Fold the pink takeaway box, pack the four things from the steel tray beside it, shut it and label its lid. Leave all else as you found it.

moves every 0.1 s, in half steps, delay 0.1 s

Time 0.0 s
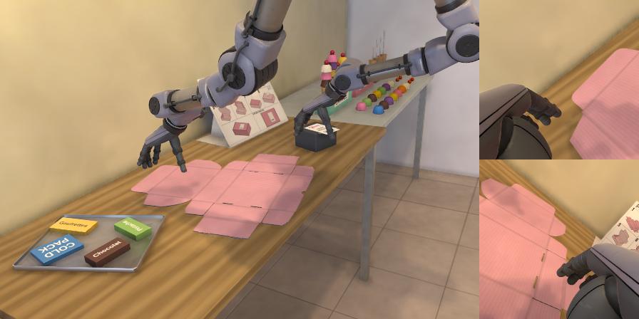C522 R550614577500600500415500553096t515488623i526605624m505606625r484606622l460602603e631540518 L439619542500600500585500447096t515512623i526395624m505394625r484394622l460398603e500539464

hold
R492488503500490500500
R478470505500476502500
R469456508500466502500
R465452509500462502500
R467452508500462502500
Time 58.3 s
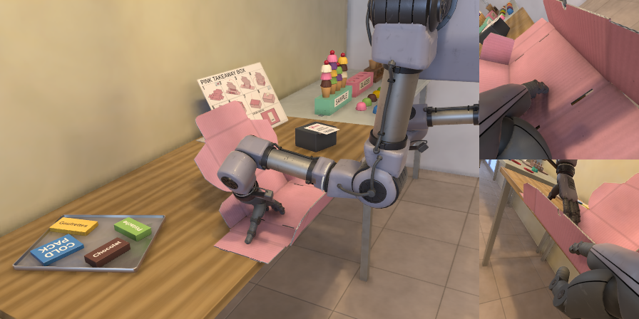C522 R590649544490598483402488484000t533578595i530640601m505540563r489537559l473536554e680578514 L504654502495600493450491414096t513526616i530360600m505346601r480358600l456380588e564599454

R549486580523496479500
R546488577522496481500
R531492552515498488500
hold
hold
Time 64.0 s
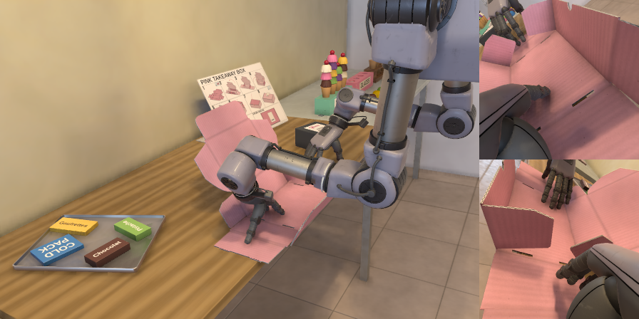C522 R558644579502600501412502453096t515488623i526603625m505606626r484606622l460602603e643597544 L504653502496600494450493414096t513530615i530362603m505348603r480360602l456380588e564599454

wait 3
L503514490
hold
R502502498500502500500
hold
hold
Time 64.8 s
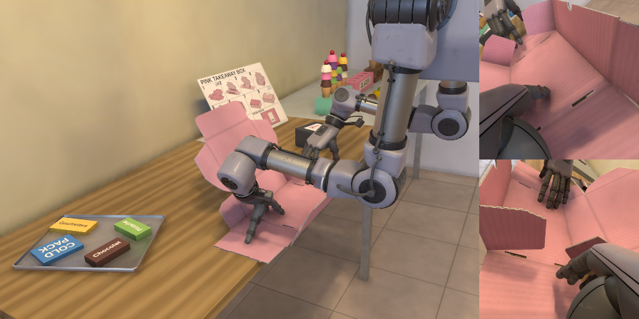C522 R557644579502600501412502453096t515488623i526603625m505606626r484606622l461599605e640598544 L504653502496600494450493414096t513530614i530362603m505348603r480360602l456380588e564599454

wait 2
Rt502503501m500503499r500503499l500502499
Rt500492497i501507497m500517495r499515494l499505497
Rt500487495
Ri501507497m500513496r499511495l499505497
Ri501507497m500507498l499505497
Ri501507497m500506499l499505497
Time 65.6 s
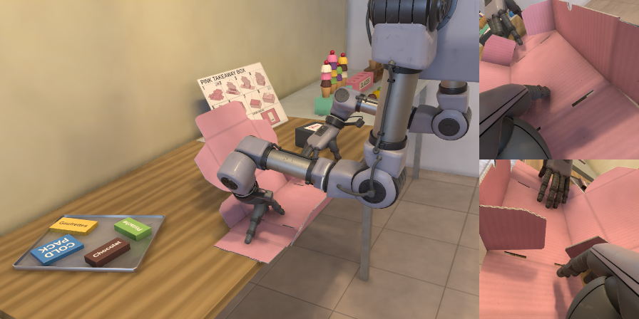C522 R557644579502600501411502454096t516477619i526606624m505624621r482621616l460602603e640598544 L504653502496600494450493414096t513530614i530362603m505348603r480360602l456380588e564599454

Ri501507497m500505499l499505497
Ri501507497m500503499l499505496
Ri501507497l499506496
Ri501507497l499505496
Ri501507496
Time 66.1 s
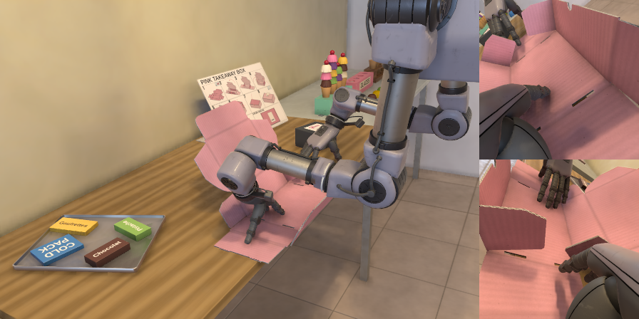C522 R557644579502600501411502454096t516476618i527614621m505630619r482622615l459607600e640598544 L504653502496600494450493414096t513530614i530362603m505348603r480360602l456380588e564599454

Ri501507496l499503497
hold
R500502498i501506496
R502512498i501505497l499504497
R502522498
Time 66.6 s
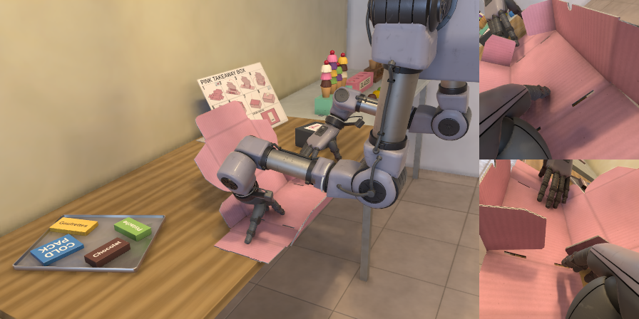C522 R557645579502600501411502454096t516476618i528621617m505630619r482622615l459609598e640598544 L504653502496600494450493414096t513530614i530362603m505348603r480360602l456380588e564599454

R502528498l499502498
R500528498
R502528500
R502528500
R502528500
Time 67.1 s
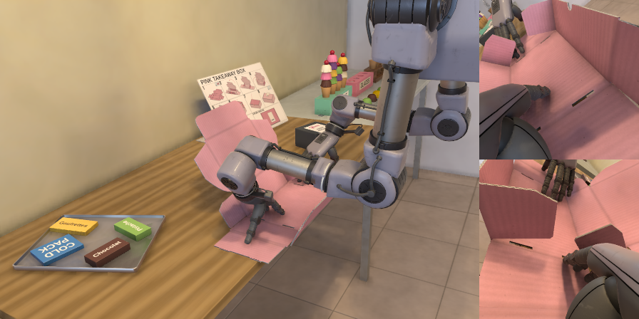C522 R557651579502600501411502454096t516476618i528625614m505631618r482622615l458612596e639598543 L504653502496600494450493414096t513530614i530362603m505348603r480360602l456380588e564599454

R502532498m500498502 L502510488
R503532496501500496500t500501500m500496504 L500492486
Rt499503501m500494506 L498470482
Rt499507503 L483458464i501495494m500501502r500498499
Rt499510505m500492506 L467456446t500499500i501495494m500497498
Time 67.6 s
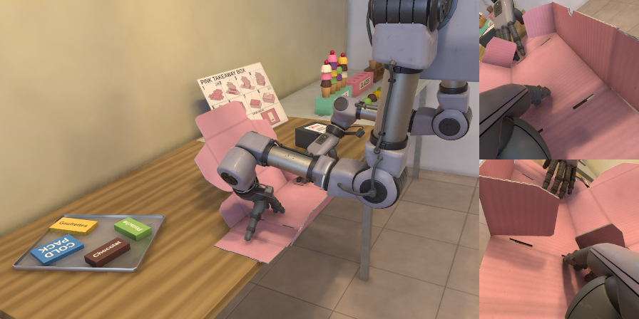C522 R557652580498600501412499453096t517474617i528625614m505632619r482622615l458612596e640598543 L504650501495600492450491414096t512530615i530363604m505358612r480360602l456380588e564599453

R503532496m500490506 L453458430m500493494r500499499
Rm500489505 L452464428i501496495
L467476448
L485490476
L499498496
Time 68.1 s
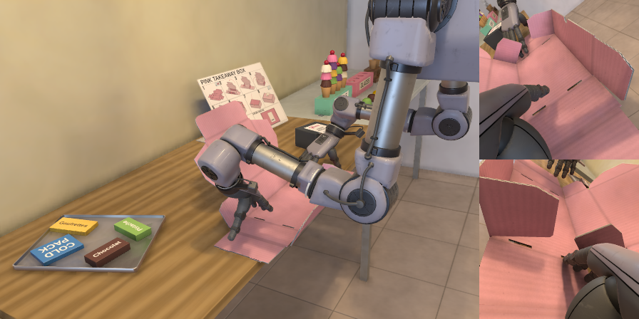C522 R556652580498600501412499453096t517473617i528625614m505631619r482622615l458612596e640598544 L495641486494599491450489414096t512529615i530360601m505351606r480358601l456380588e555599439

hold
Lt515491506m500508507r501506505l501503503
Lt520483508m500514511r501513511l501505505
Lt520482507m500515511r501514511
Lt511472506m500515510r502514510l501504505
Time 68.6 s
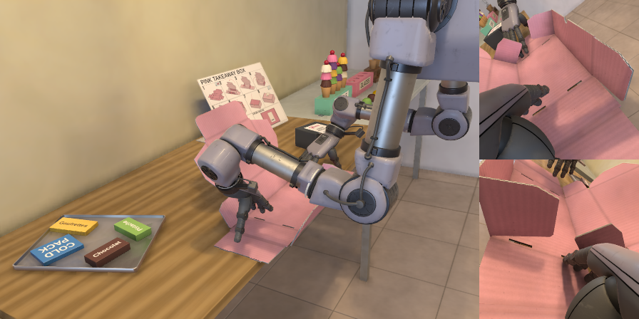C522 R557652580498600501412499453096t517473617i528625614m505631619r482622615l458612596e640598543 L495641487495599491450489414096t528517621i530360601m505361615r481367608l457383591e554599438

Lt504460505m500516508r502515509l503511508
Lt501458503m500516508r502515508l503511508
Lt500458498m500517507r502516507l503512508
Lt500468495m500517505r502516505l503513506
Lt500479495m500517504r502517504l503513506
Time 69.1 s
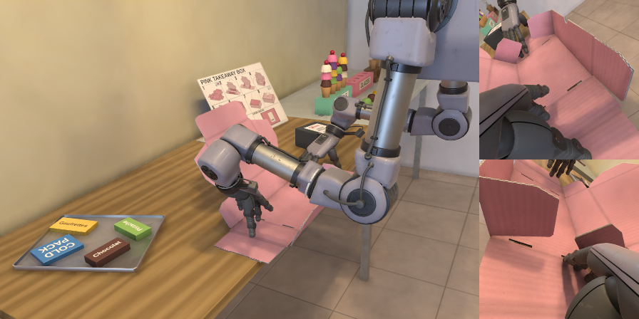C522 R557652580498600501412499453096t517473617i528625614m505631619r482622615l458612596e640598543 L495641487495599491450489414075t535463626i530360601m505386628r484391622l460397602e554599438

Lt500493498m500518503r502517503l503513505
Lt500498499m500518502r502517502l503513503
Lt500493494m500517500r502517501l503514503
Lt500488492m500517499r501517499l503514502
Lt499486490m500517498r501516498l503514501
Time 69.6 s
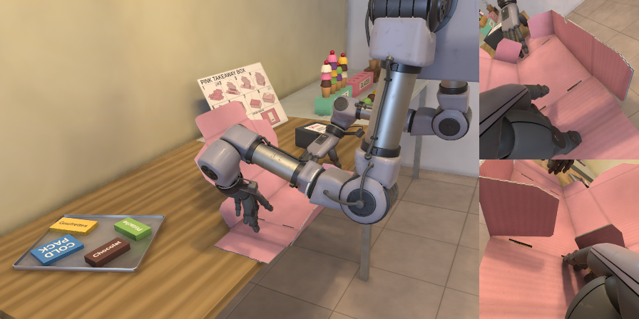C522 R557652580498600501412499453096t517473617i528625614m505631619r482622615l458612596e640598543 L495641487495599491450489414042t535444619i530360601m505414631r486418626l465420609e554599438

Lt499487488m500517497r501516497l503514500
L499500494t499488487m500516496r501516496l503513499
L499500492t499490488m500516495r501515495l503513498
Lt499492489m500515494r501515494l503513497
Lm500515493r501514493l503513496
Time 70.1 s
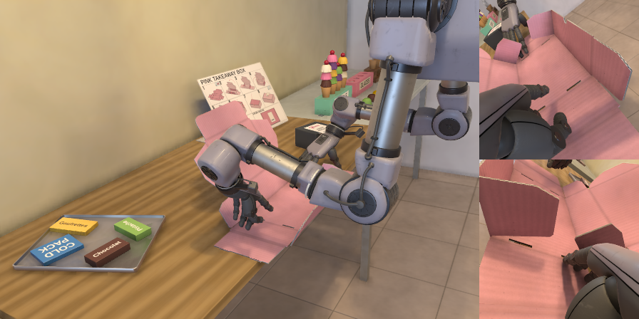C522 R557652580498600501412499453096t517473617i528625614m505631619r482622615l458612596e640598543 L495641486495599491450489414010t534425601i530360601m505441625r488444620l469441608e554599438

Lm500514492r501513492l502512495
L498500496m500513491r501513491l502512494
L480502488502500500500m500513490r501512491l502511493
L446510473506502497500m500512490r501511490l502511493
L416514460507502495500m500511489r501510489l502510492
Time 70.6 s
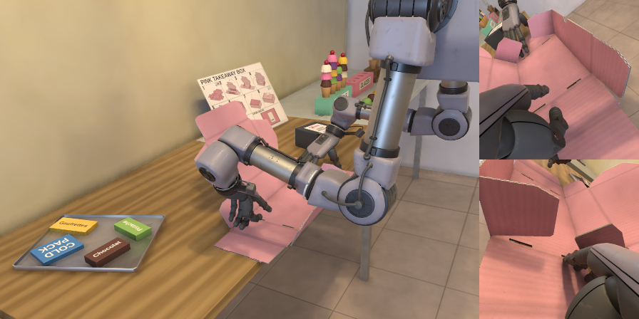C522 R557652580499600501412499453096t517474617i528625614m505632618r482622615l458612596e640598543 L493642485495600492450490414000t533422596i530360601m505463612r490465607l473461599e553598436

L403516454509502495500m500509489r501509489l502509491
L404514462509500495500m500506491r500508489l502508491
L411514479508498497500m500503493r500505491l501506493
L412512507506496497500m500501494r500502493l501503494
L418512533502492500500m500500495r500501494l500502495
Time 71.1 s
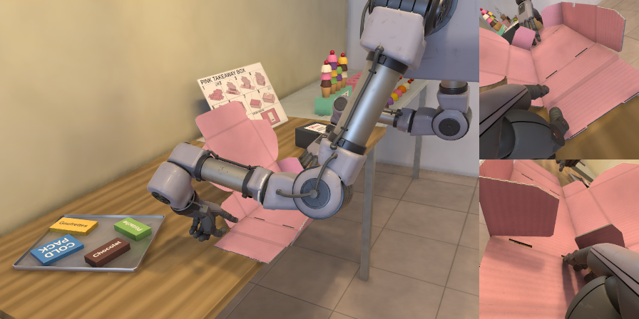C522 R557652580498600501412499453096t517473617i528625614m505631618r482622615l458612596e640598543 L470646478500600499449499414000t533422596i530360601m505474597r491477590l476474587e531591430

L434510551m500500495r500500495l500501496
L461514557500500502500m500500495r500500495l500500496
L491516554500508502500m500500495r500499495l500500496
L518516546498512500500m500499495r500499495l500500496
L538504525498508500500m500499495r500499496l500500496
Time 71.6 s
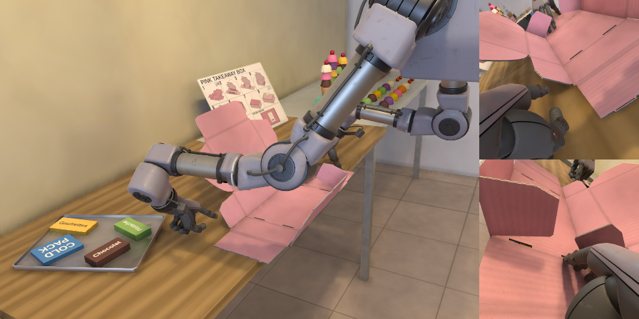C522 R557652580499600501412499453096t517473617i528625614m505631618r482622615l458612596e640598543 L459649491500600500449500414000t533422596i530360601m505474588r491477581l476475579e518584447

L550486494500498500500m500499496r500499496l500500496
L557474472500490502500m500499495r500498496l500500496
L561472472500484500500i501495494m500499495r500498496l500500496
L566474483500480500500m500498495r500498496l500499496
L569478491502476498500m500498496r500498496l500499496
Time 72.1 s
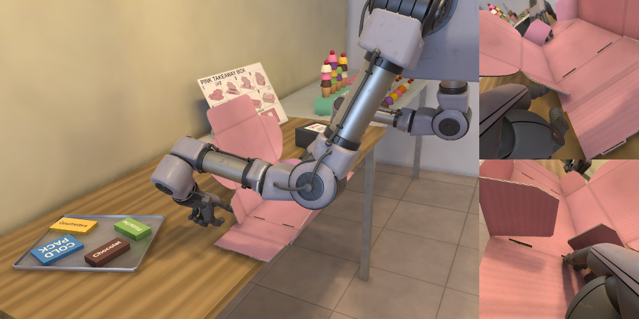C522 R557652580499600501412499453096t517473617i528625614m505631618r482622615l458612596e640598543 L473645490499600500454499411000t533422596i530358599m505472580r490475574l476475573e531592441

L571484501504474498500i501496494m500498496r500498496l500499496
L572488511506472497500i501496494m500498496r500498496l500499496
L568498524506472497500i501496494m500498496r500498496l500499496
L561510532504472498500m500497496r500498496l500498497
L552522542502474500500i501496494m500497496r500497496l500498497
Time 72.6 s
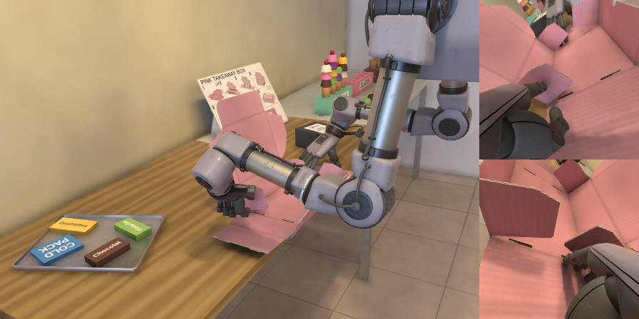C522 R557652580498600501412499453096t517473617i528625614m505631618r482622615l458612596e640598543 L490642493500600503477503403000t533422596i530355595m505469574r490471568l475473566e551598433

L542530547500478500500i501496494m500497497r500497497l500498497
L527538549499480496500m500497496r500497497l500498497
L510548547499482492500m500497497r500497497l500498497
L503544536499488492500i500499499m500497497r500497497l500498497
L498524516498494496500i500501502m500497497r500497497l499498497
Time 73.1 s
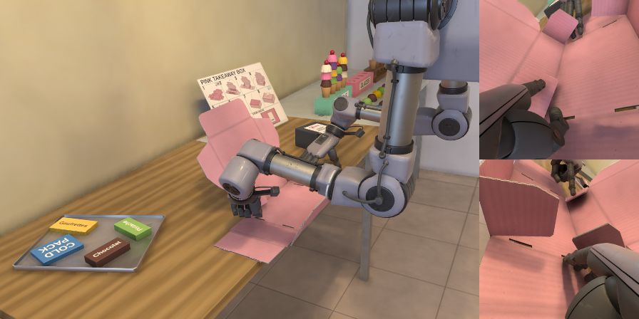C522 R557652580499600501412499453096t517473617i528625614m505632618r482622615l458612596e640598543 L498653506504600504497504400000t533422596i531352591m505463567r489466562l474470561e565599447

Li499504505m500497497r500497497l499498497
Li499507509l499498497
Li499507509l499498497
Li500502503l499497497
Li500497497
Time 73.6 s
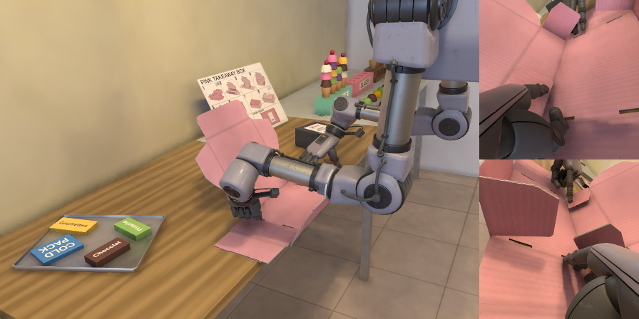C522 R557652580499600501412499453096t517473617i528625614m505632618r482622615l458612596e640598543 L498653507505600503498503400000t533422596i530360601m505460564r489463559l474466556e565599448

Li501495494l500498499
hold
L500500498i501496494
Li501496495
Li501496494
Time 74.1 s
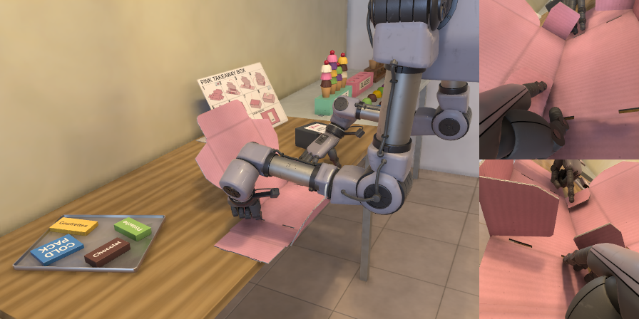C522 R557652580499600501412499453096t517473617i528625614m505632618r482622615l458612596e640598543 L498653507505600503498503400000t533422596i530355596m505460564r489463559l473464555e565599448

hold
hold
Li500499498
Li500500499
Li500501501
hold
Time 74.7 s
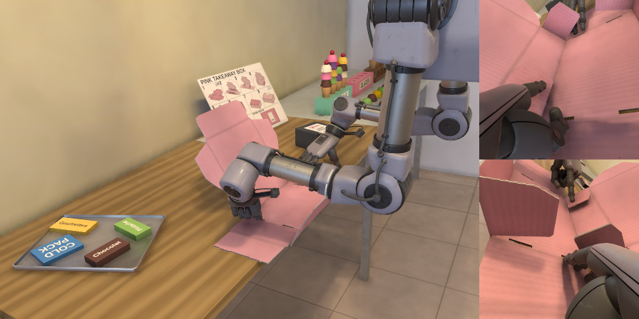C522 R557652580499600501412499453096t517473617i528625614m505632618r482622615l458612596e640598543 L498653507505600503498503400000t533422596i531355595m505460564r489463559l473464555e565599448

hold
L500482466501510506500i500497496
L497464434501520510500i501496494
L479462418499528508500
L458470427498530502500i500501500
L451478434496524501500i500502503
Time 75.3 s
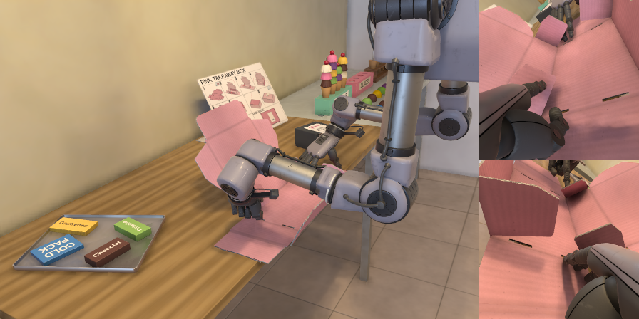C522 R557652580499600501412499453096t517474617i528625614m505632618r482622615l458612596e640598543 L497648497500600503486503401000t533422596i531354594m505460564r489463559l473464555e563600438

L465488436494512501500
L503498427494494501500i500501501
L533506413492480501500i500502502
L552508406492472501500i500503503
L552506406494470501500
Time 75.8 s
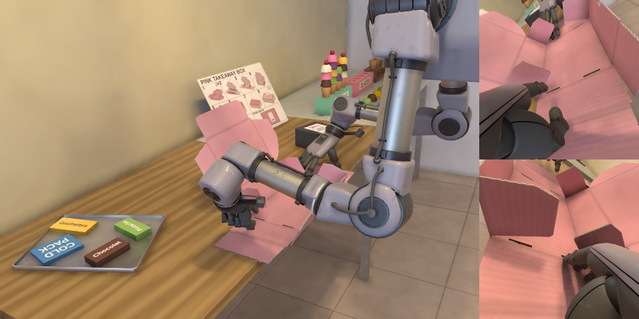C522 R557652580498600501412499453096t517473617i528625614m505631618r482622615l458612596e640598543 L493645479500600499481499402000t533422596i530358598m505460564r489463559l473464555e557596418

L551502409494472501500
L551498411494474501500
L558496418496476501500
L569498425498476500500
L579502441498478500500
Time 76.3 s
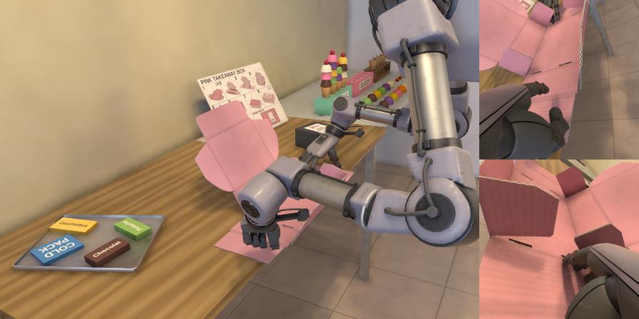C522 R557652580499600501412499453096t517473617i528625614m505631618r482622615l458612596e640598543 L508646457500600493506493400000t533422596i530360600m505460564r489463559l473464555e570581388

L583506459500482500500
L569508491500488500500
L551510518500492500500
L524508541500498500500
L496500549500504500500
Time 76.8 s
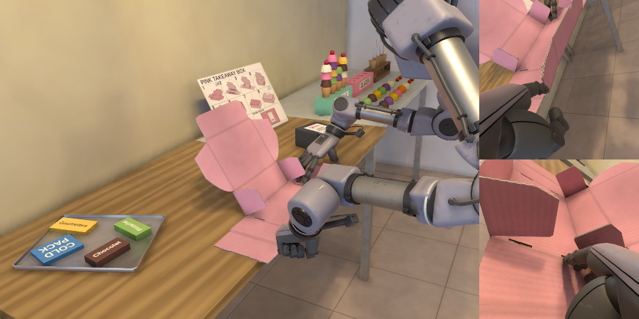C522 R557652580499600501412499453096t517473617i528625614m505632618r482622615l458612596e640598543 L526647450501600493520493402000t533422596i530360600m505460564r489463559l473464555e589573383

L468488549502508500500
L451480543502510500500
L445478543502518500500
L450480553504526499500i500499499
L461486559506530499500i500498498
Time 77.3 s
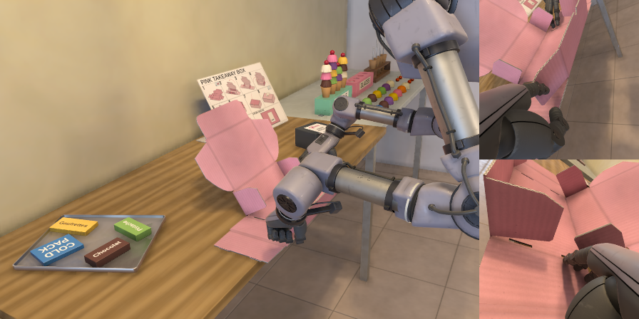C522 R557652580499600501412499453096t517474617i528625614m505632618r482622615l458612596e640598543 L519644463500600495512495401000t533422596i530361602m505460564r489463559l473464555e586585397

L470490564506534499500i500497497
L482498561506536499500i500496496
L488506560506538499500i500496496
L495514555508538499500
L501522552506538497500i500498497
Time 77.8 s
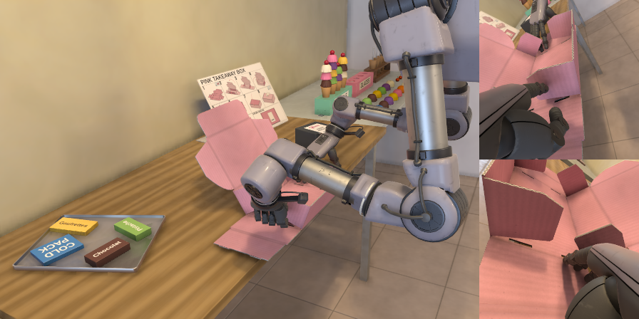C522 R557652580499600501412499453096t517474617i528625614m505632618r482622615l458612596e640598543 L512643479500600500481500402000t533422596i530358599m505460564r489463559l473464555e575596417

L508526543504538498500i500496495
L513532541499538496500i501496494
L522538529497538494500
L527540521495536493500i501496494
L519526508495522495500i501496494
